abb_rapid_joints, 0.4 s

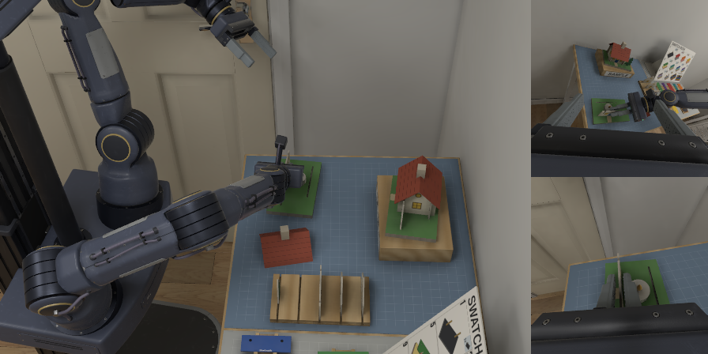R joints -23 69 26 84 26 14 93, 411 307 859, -3 81 -58, 100 4 0, 12. L joints 2 -16 -52 106 40 70 106, 333 433 1094, 76 -43 -48, -23 -87 43, 110. Torso joints 456. Base. Camera 697 -864 2136, -19 65 -74, 97 22 -6
T_ROB_R: MoveAbsJ [-23.1,69.2,26.1,83.8,26.2,13.9,92.7], vmax, fine, tool0;
T_ROB_R: g_MoveTo 12.0;
T_ROB_L: MoveAbsJ [1.7,-15.8,-52.1,105.6,40.4,70.0,105.8], vmax, fine, tool0;
T_ROB_L: g_MoveTo 110.0;
Set_torso [456.4];
Set_base [0.0,0.0,0.0];

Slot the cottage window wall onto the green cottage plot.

T_ROB_R: MoveAbsJ [-23.1,69.3,26.1,83.8,26.2,14.0,92.7], vmax, fine, tool0;
T_ROB_R: g_MoveTo 17.0;
Set_base [0.0,-0.2,0.0];
